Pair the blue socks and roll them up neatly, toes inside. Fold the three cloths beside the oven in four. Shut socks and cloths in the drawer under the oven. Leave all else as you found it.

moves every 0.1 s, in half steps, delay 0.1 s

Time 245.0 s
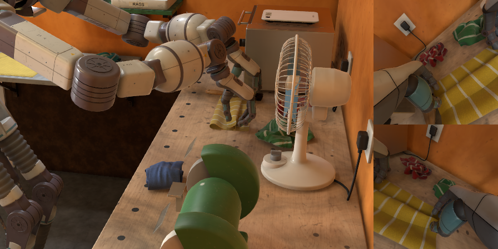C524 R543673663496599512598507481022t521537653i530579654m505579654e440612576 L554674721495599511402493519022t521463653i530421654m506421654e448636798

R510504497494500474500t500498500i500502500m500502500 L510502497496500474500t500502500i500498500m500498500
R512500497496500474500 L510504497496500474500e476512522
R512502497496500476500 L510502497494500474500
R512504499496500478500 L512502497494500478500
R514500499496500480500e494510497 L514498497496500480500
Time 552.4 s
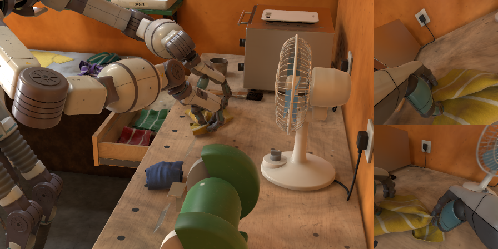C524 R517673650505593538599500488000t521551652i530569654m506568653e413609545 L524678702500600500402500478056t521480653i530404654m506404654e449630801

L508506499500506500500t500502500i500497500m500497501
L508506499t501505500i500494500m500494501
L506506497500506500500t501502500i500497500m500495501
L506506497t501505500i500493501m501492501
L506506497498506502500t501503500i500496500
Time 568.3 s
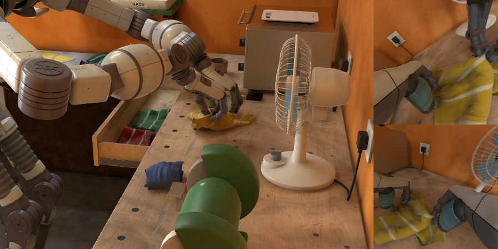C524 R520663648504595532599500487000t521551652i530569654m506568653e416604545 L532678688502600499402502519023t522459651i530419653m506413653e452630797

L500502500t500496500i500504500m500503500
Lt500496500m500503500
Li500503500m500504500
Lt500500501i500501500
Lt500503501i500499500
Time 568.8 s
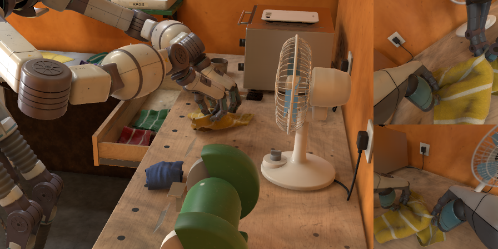C524 R520663648504595532599500487000t521551652i530569654m506568653e416604545 L532678688502600499402502519013t522454651i530424653m506419653e452630797

Li500499501m500500501
Lt499505501i500499501
Lt499508502i500496501m500498501
Lt499506502i500499501m500502501
Lt500502501m499500500
Lt500496499i500505499m500502499
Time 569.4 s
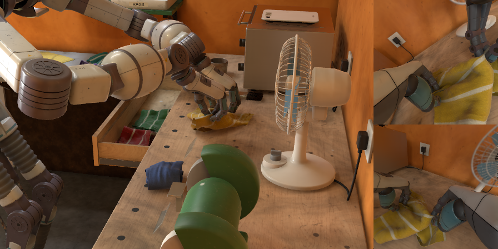C524 R519663648504595532599500487000t521551652i530569654m506568653e416604545 L532678688502600499402502519017t522458652i530421655m506420654e452630797

Lt501490497i500509497m500504498
Lt501490498
hold
hold
Lt500497499i500502500m500501500
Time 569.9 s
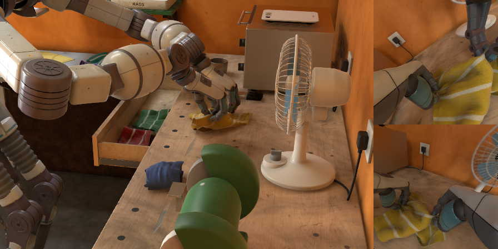C524 R520663648504595532599500487000t521551652i530569654m506568653e416604545 L532678688502600499402502519003t522449650i530428653m506425653e452630797

Lt500496499i500503500m500502500
hold
L500500500t500496499i500504499m500502500
Lt500495499m500502500
Li499504499
Li499505499m500502500
Lt500494498m500502500
Lt501494498i500506498m500502500
Li500506498
Lt501493498m500502499
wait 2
R500496500 L500494500i500507498
R500490498498500500500 L500488502500502500500
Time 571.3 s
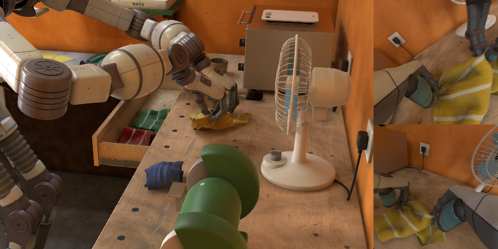C524 R520663648504595532599500487000t521551652i530569654m506568653e416604545 L532678688502600499402502519000t522449651i530429653m506429653e452630797

R500486498496500500500 L502482502
R500484498 L502480502498502502500
R500482500496500500500 L500476502
R502482498496502500500 L500474502
R502480498496502500500 L500472504498500500500
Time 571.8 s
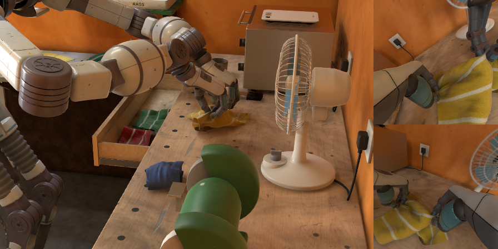C524 R520659647504596529599500486000t521551652i530569654m506568653e418601545 L532673688501600498402502520000t522449651i530429654m506429653e453627798

R500478498494500501500 L498470504498502500500
R500478498494500503500 L497470506498502502500
R502478498494500503500 L497470506498502502500e503480510
R502476496494500501500 L498470504496502502500
R502476498496500500500 L498468504
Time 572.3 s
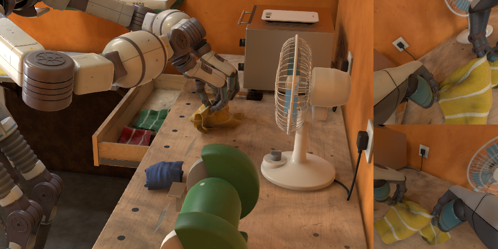C524 R520653646503597524599500486000t521551652i530569654m506568653e419597546 L531665690500600496402501522000t522449651i530429654m506429653e453623801

R500480498496502500500e508482501 L496472504498502502500
R502478498494502501500 L498470504
R502478498 L499472506498502502500
R502480498496500500500 L499474506
R500482500496500500500 L498478504
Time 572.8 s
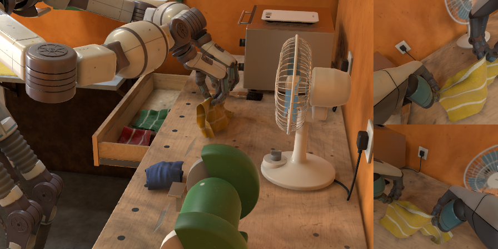C524 R520647645503598520599500485000t521551652i530569654m506568653e421593546 L530657691499600494403500523000t522449651i530429654m506429653e454621803

R500482500496500500500 L498478502498502500500
R500486500496500500500 L498482502
R500490500 L498486502
R500494500 L498492502
hold
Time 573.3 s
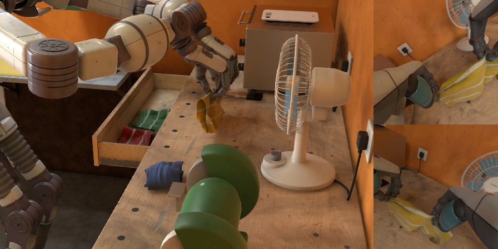C524 R520644645503598517599500485000t521551652i530569654m506568653e422591547 L530652692499600493403500524000t522449651i530429654m506429653e454619804

hold
hold
hold
hold
hold
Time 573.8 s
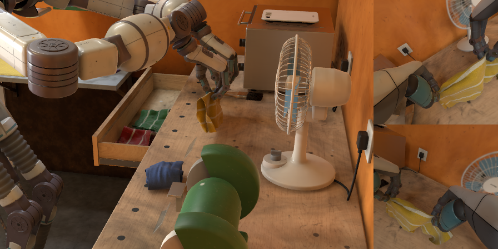C524 R520643645503598517599500485000t521551652i530569654m506568653e422591547 L530652692499600494403500524000t522449651i530429654m506429653e454619804

hold
hold
hold
hold
hold
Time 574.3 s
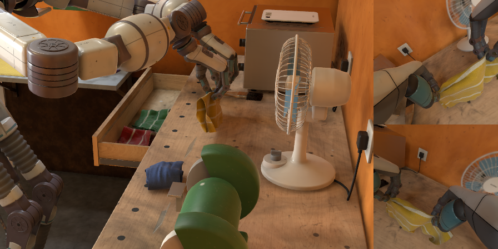C524 R520643645503598517599500485000t521551652i530569654m506568653e422591547 L530652692499600494403500524000t522449651i530429654m506429653e454619804

hold
R496498502496500500500 L494498501498500502500
R490496503494500501500 L488496503494500503500e491494513
R482496506492500503500 L485496507492500501500e486494521
R478494506490500503500 L481496510492500501500
R477498508486500501500 L477498508492500503500
